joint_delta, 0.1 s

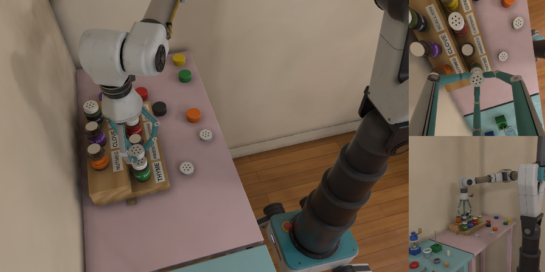R joints 85 34 -93 100 86 -85 -66, 587 -108 144, -2 1 -100, -67 74 2, 33, tips 0 -23 198, 20 11 199, -19 12 199. Torso joints 465. Base. Camera 528 386 796, -14 -60 -79, -97 22 0

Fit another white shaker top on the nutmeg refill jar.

R515458518354525481393485t500522493i470481487m528484488 B500500500
